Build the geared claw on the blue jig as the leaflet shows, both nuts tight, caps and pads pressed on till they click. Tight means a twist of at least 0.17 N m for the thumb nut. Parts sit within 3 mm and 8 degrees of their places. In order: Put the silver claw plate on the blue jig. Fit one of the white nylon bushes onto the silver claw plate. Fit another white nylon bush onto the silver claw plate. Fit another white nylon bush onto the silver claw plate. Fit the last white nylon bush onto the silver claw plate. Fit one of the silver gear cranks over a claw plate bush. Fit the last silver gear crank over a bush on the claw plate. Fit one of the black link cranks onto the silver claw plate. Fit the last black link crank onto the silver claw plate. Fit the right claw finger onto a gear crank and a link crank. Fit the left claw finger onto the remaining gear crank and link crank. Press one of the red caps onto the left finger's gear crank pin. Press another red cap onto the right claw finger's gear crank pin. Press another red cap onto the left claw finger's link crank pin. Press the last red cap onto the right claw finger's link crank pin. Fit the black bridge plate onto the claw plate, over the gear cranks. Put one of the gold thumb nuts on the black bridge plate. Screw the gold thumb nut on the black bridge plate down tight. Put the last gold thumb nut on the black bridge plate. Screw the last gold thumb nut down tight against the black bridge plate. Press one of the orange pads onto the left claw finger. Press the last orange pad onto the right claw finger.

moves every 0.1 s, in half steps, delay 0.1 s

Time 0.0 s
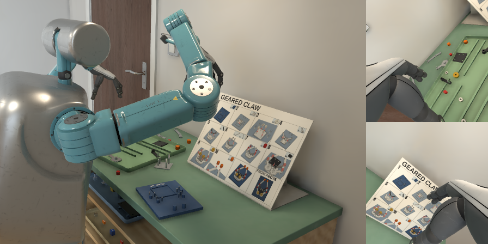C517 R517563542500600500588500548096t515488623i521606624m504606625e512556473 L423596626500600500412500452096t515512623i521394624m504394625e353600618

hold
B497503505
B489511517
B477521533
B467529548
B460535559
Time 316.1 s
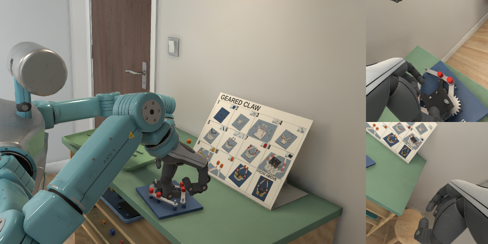C517 R504594414500600500590500544008t518530607i518563608m506543574e444586357 L489627511490599495457500590034t515487609i515420611m506456574e434593583

Lt500516513i504480513m499472544
Lt500521510i505480508m500448544
Lt501517504i506491503m501445526
Lt500509500i505497501m502462507
Lt499504499i503498500
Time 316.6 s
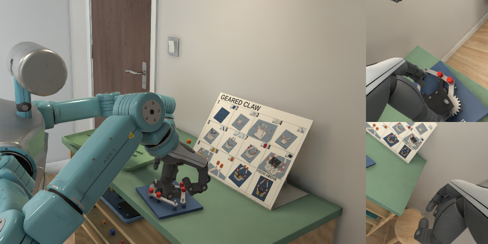C517 R504594414500600500590500544008t518530607i518563608m506543574e444586357 L489627511490599495457500590095t517510624i521396625m506404626e434593583

hold
hold
L489490517500498500500t500497501i501504501m500503500e488488516
L478482535501496498500t500492501i501511501m500508500e474484533
L461482561501494498500t500489501i500515501m500512500e454490554
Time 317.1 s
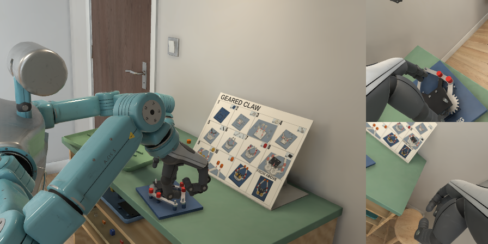C517 R504594414500600500590500544008t518530607i518563608m506543574e443586357 L488626513490599496456500590096t515511623i524397625m507396625e433592584

L451488578501494498500t500488501i500512500m500512500e438498565
L444494592503492499500t500488500i500511500m500512500e426502569
L439498596503492499500t500488500i500511500m500512500e418504566
L438500598503492499500t500489500i500511500m500512500e408506563
L440498599501492498500t500489500i500511500m500512500e404506555
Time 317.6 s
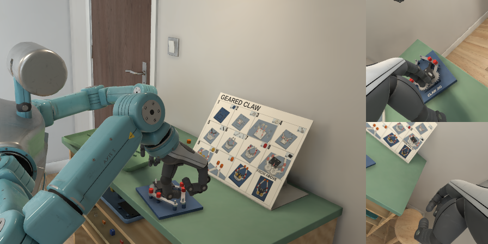C517 R504594414500600500590500544008t518530607i518563608m506543574e444586357 L474624535493600497450499587061t515492625i524418626m507415625e416591601

L440500599501492498500t500490500i500505500m500511500e402508547
L440500599503492499500t500491500i500505500m500505500e400506538
L438500598503492499500t500497500i500503500m500504500e398504530
L438500598503492499500t500497500e395504524
L438500598503492499500t500497499i500503499m500503499e399500514
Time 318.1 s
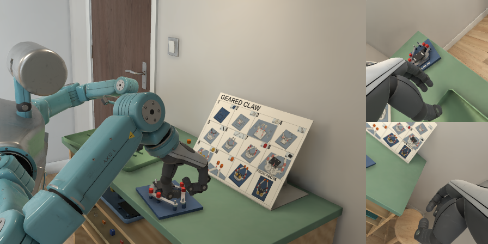C517 R504594414500600500590500544008t518530607i518563608m506543574e443586357 L458623561495600498443499582038t515480625i524427626m506427625e390593612

L440500599503492499500t501488497i499507498m500506498e403502507
L438500598502492497500t500499500i500499500m500499500e406502499
L440502599501492498500i500498501m500498501
L440502599503492499500
L439506596503490499500
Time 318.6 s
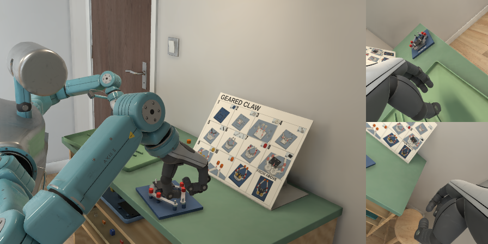C517 R504594414500600500590499544008t518530607i518563608m506543574e444586357 L442624587498600499437500578033t515477624i524429625m507429625e364593614

L444514588503492499500
L452522576501494498500
L469532553501494498500
L482534529
L494524510
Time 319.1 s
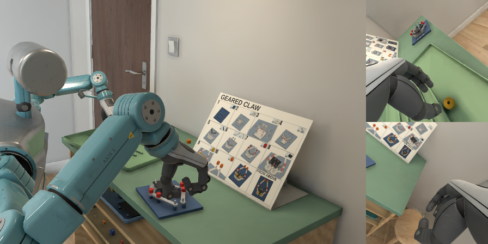C517 R504594414500600500590500544008t518530607i518563608m506543574e443586357 L430629606500600499432501574034t515478624i524428626m507428625e349593610

L499510502502500501500
hold
hold
hold
L494512494
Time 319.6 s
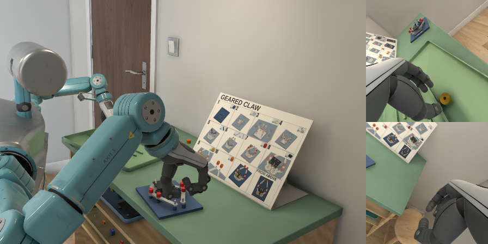C517 R504594414500600500590500544008t518530607i518563608m506543574e444586357 L430631606500600500432500574034t515478624i524428626m507428625e348593610

L488526490
L488536493
L493538496
L498534499
L500526500e496506500
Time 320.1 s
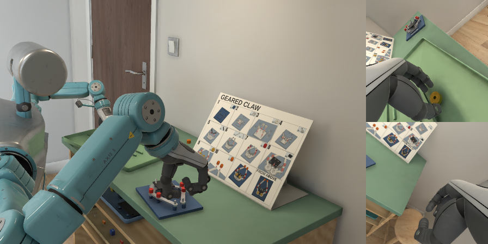C517 R504594414500600500590500544008t518530607i518563608m506543574e444586357 L428639605500600500432500574034t515478624i524428626m507428625e345593609

L500514500e500506500
Le500504500
hold
hold
hold
Lt500495500i500506500m500505500
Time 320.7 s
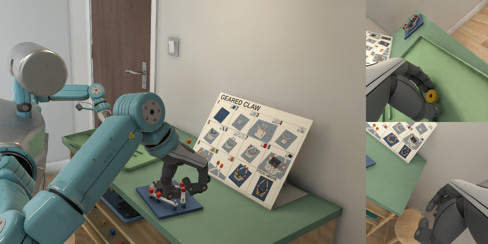C517 R504594414500600500590500544008t518530607i518563608m506543574e444587357 L428641605500600500432500574034t515478624i524428626m507428625e345594609

hold
Lt500495500i500506500m500505500
Lt500496500i500506500m500505500
Lt500496500i500506500m500505500
Lt500496500i500506500m500505500
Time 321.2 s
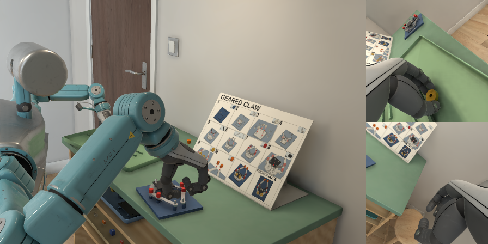C517 R504594414500600500590500544008t518530607i518563608m506543574e444587357 L428641605500600500432500574021t515472624i524436626m506435625e345594609

Lt500501500i500501500m500505500
Lt500496499i500504499m500502499
Lt501487496i499507497m500504497
Lt502479493i498510496m499507496
Lt502484495i498508497m499506497
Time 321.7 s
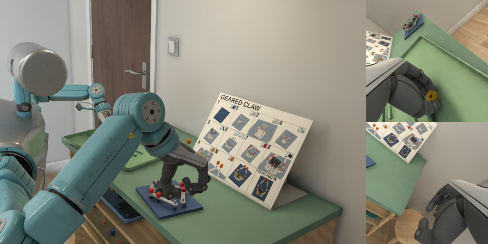C517 R504594414500600500590500544008t518530607i518563608m506543574e444587357 L428641605500600500432500574018t515472624i524439626m507438625e345594609

Lt502485496
Lm500507498
Lt502484496
Lt502484495i499509497m500507497
L500496500t502483495
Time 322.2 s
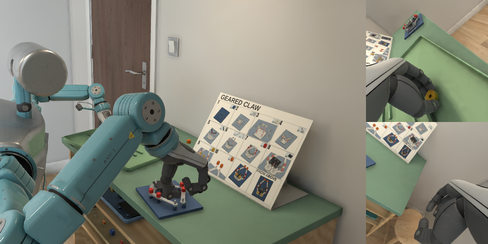C517 R504594414500600500590500544008t518530607i518563608m506543574e444587357 L428641605500600500432500574016t515470624i524439625m506438625e345594609

L500486500m500508497
L500470500t502482495m500508497
L500452500t502482494i498509497
L500442500m499509496
L500444500t502481494i498510497
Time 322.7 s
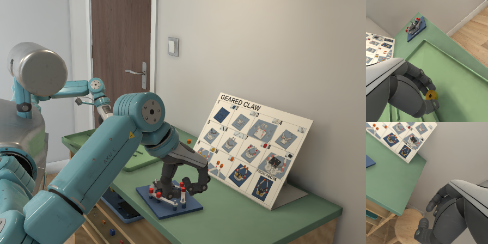C517 R504594414500600500590500544008t518530607i518563608m506543574e444587357 L428634605500600500432500574016t515470624i524440625m507438625e345593609

L500452500
L500470500
hold
Lt502480493i498511496m500510496
hold
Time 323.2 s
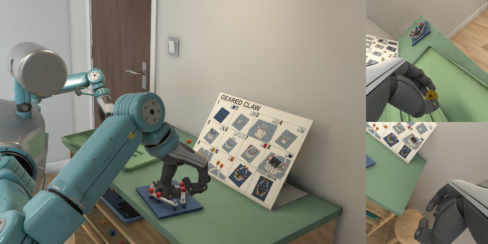C517 R504594414500600500590500544008t518530607i518563608m506543574e444587357 L428625605500600500432500574016t515470624i524440626m506438625e347593610

hold
L509492489498492499500
L519486474498484499500
L531484458501476498500
L539488446501470498500
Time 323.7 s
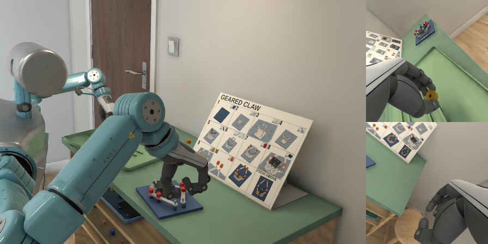C517 R504594414500600500590500544008t518530607i518563608m506543574e444587357 L430624601500600500427500568016t515470624i525440625m507438625e347593610

L547492437500466500500
L550494432500464500500
L551498431498462499500
L551498431499462497500
L551500431498462499500
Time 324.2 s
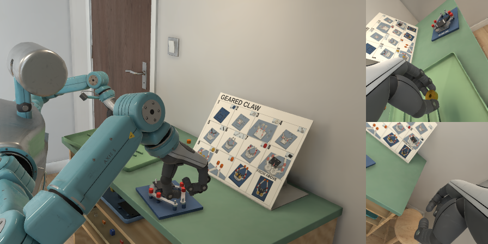C517 R504594414500600500590500544008t518530607i518563608m506543574e444587357 L441622586500600500411500545015t515469624i525440625m507438625e353593612

L551498431498462499500
L551500431500462500500e588498511
L551498431500462500500e599490504
L551498431498462499500
L552500429499462497500
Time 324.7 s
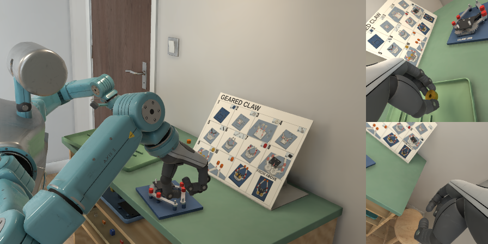C517 R504594414500600500590500544008t518530607i518563608m506543574e444586357 L456622566500600501400500509015t515469624i525440625m507438625e375593614

L551502431501462498500
L551500431500462500500
L551500431498462499500
L549500429498462499500e615482438
L549500429500462500500e608476426
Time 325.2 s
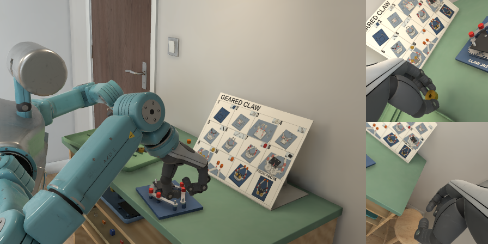C517 R504594414500600500590500544008t518530607i518563608m506543574e444586357 L470622548500600500403500475015t515469624i525440625m507438625e407590606

L552498429500462500500t503480493e598468420
L552500429501462498500e584452411
L551502431501462498500e569442409
L550502432500462500500e558444404
L548506431498464499500e550454402
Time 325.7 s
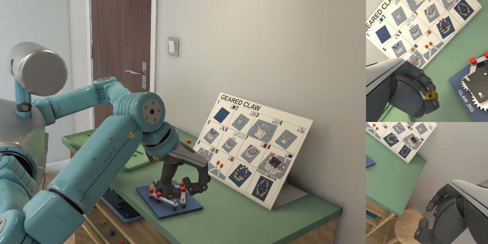C517 R504594414500600500590500544008t518530607i518563608m506543574e444586357 L483622530500600501418500443015t516469624i525440625m507438625e431580585

L547510437499466497500e542466404
L540514447499470497500e535486415
L527520465500480500500
L512526481500488500500
L504520493
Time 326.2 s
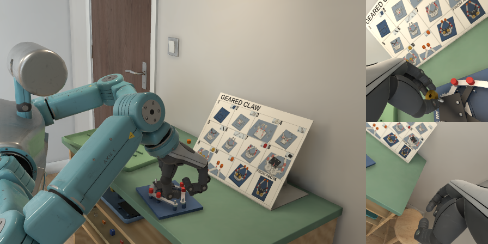C517 R504594414500600500590500544008t518530607i518563608m506543574e444586357 L493626516500600501435500424015t516469624i525440625m507438625e442574562

hold
hold
hold
L499500502
L496502502
L496504502
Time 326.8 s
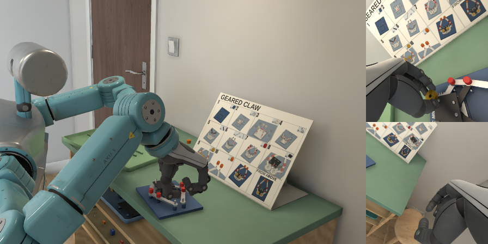C517 R504594414500600500590500544008t518530607i518563608m506543574e444586357 L493628516500600501436501423015t516469624i525440625m507438625e443575561

L499504502
L500506500
L500510500
hold
hold
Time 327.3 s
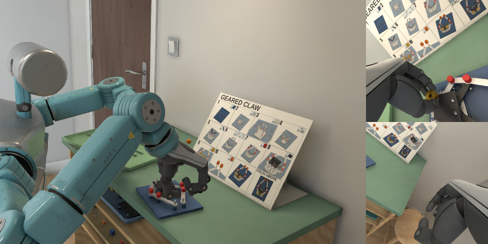C517 R504594414500600500590500544008t518530607i518563608m506543574e444586357 L493630516500600501436501423015t516469624i525440625m507438625e443576561

hold
L500508500
L500514500
L500512500
hold
hold
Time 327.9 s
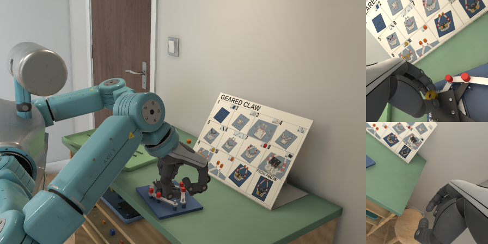C517 R504594414500600500590500544008t518530607i518563608m506543574e444586357 L493631516500600501436501423015t516469624i525440625m507438625e443577561

L500502500500542500500
L500502500500586500500e470498573
L499502502499606502500
L500502500499608502500e455508585
L500502500500608500500
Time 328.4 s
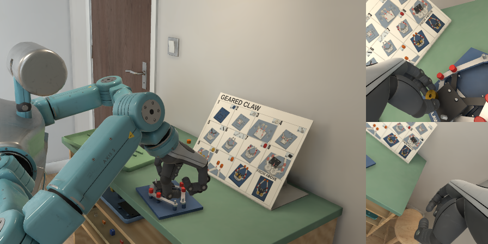C517 R504594414500600500590500544008t518530607i518563608m506543574e444586357 L493631516500600501404500471015t517470624i525440625m506439625e438577573

L498502499498608499500
L498502499498604499500
L500502500500598500500
L500502500500594500500
L500502500500594500500
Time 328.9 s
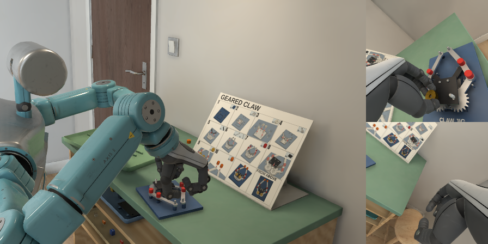C517 R504594414500600500590500544008t518530607i518563608m506543574e443586357 L493631516500600501419500558015t517470624i524440625m506439625e429584588

L500502500497596501500
L500502500499602502500
L500502500500606500500
L498502499500608500500
L498502499500610500500
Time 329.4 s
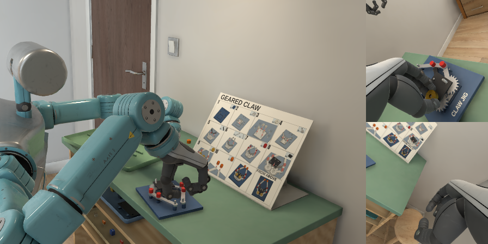C517 R504594414500600500590500544008t518530607i518563608m506543574e443586357 L493631516500600500494500600015t517469624i524440625m506439625e435594582

L498502499500610500500
L498502499499590502500t500480494
L499500497499548502500
hold
hold
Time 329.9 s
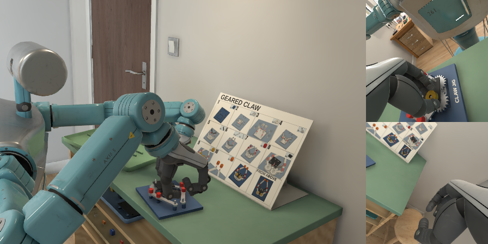C517 R504594414500600500590500544008t518530607i518563608m506543574e444586357 L492631516499600499559501580015t517470624i524441625m506439625e446594559

hold
Lt500483495i498507498m500507497
Lt500493498i499503499m500503499
Lt500501500i500499500m500499500
Lt500501500m500499500
L500500500t500501500i500498500m500498500
Lt500501500i500498500m500497500
Lt500504500i500494500m500495500
Lt499505499i500493500m500494500
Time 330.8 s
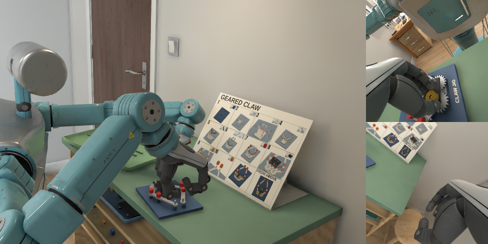C517 R504594414500600500590500544008t518530607i518563608m506543574e443586357 L492631516500600499560501580021t517473625i524438625m507437625e446594558

Lt498503499m500496500
Lt499500500
L500500500500496500500
L500500500501462498500e487500551
L502498501503420499500
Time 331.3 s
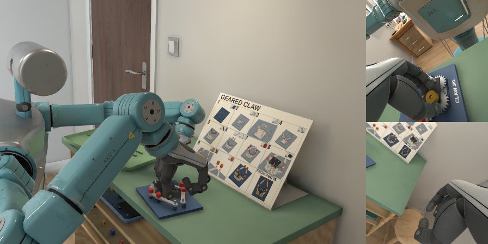C517 R504594414500600500590500544008t518530607i518563608m506543574e443586357 L492631516500600499559501580030t516477624i524432625m507431625e446594559

L501498503500398500500t499499500
L500498500497392501500e445500602
L498500499497392501500
L498500499498394499500
L500500500497400498500
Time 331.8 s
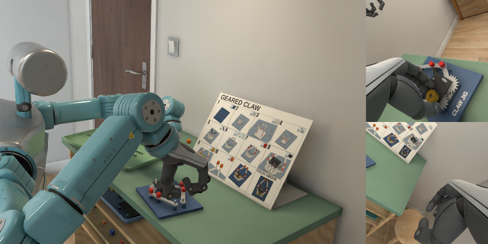C517 R504594414500600500590500544008t518530607i518563608m506543574e444586357 L493631516500600501479499598029t515475624i524431625m507431625e435593582

L500498500497404498500e474456526
L498498499498406499500
L498500499498406499500e503478492
L500500500497404501500
L500500500497398501500
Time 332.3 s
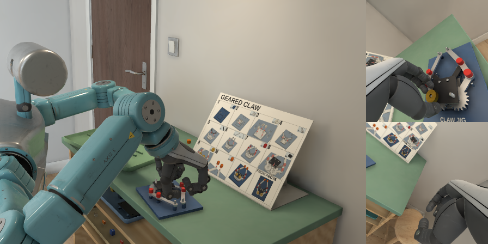C517 R504594414500600500590500544008t518530607i518563608m506543574e444586357 L493631516501600501411500546029t515475624i524431625m507431625e430584588

L501498498500394500500
L501500498500392500500e546472420
L500500500502390501500e543470414
L500500500502390501500
L498502499502392501500e534480401
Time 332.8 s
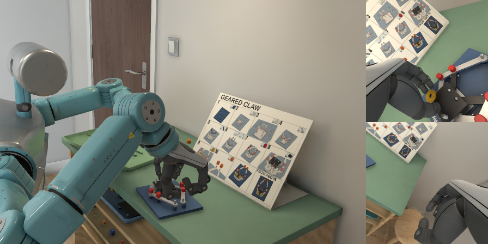C517 R504594414500600500590500544008t518530607i518563608m506543574e444586357 L493631516500600499410500455029t515475624i524431625m507431625e439579572

L498504499502392501500e527482401
L500500500502404501500
L498502499502444501500
L498502499500480500500
hold
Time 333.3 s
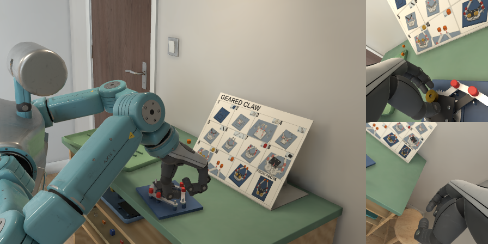C517 R504594414500600500590500544008t518530607i518563608m506543574e444586357 L493632516500600500472500404029t515475624i524431625m507431625e445577552

hold
Lt500498500i500501500m500501500
Lt500495500i500505500m500505500
Lt500495500
Lt500495500i500505500m500505500
Lt500495500i500505500m500505500
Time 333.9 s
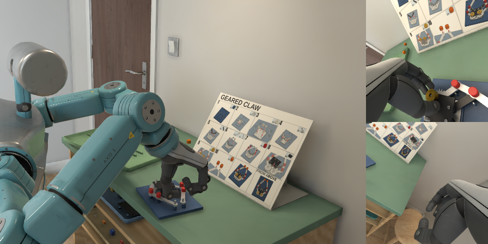C517 R504594414500600500590500544008t518530607i518563608m506543574e444586357 L493632516500600500473500404021t515471624i524435625m507435625e446578551

Lt500501500i499500500m500505500
Lt501495498i499503499m500502499
Lt501487496i498507498m499504498
Lt502481494i499509497m499506496
L500500500500508500500t501485496i499508498m500506498e496486502
L500500500500518500500m500506498e492472505
L500500500500534500500t502485496m500506498e488466516
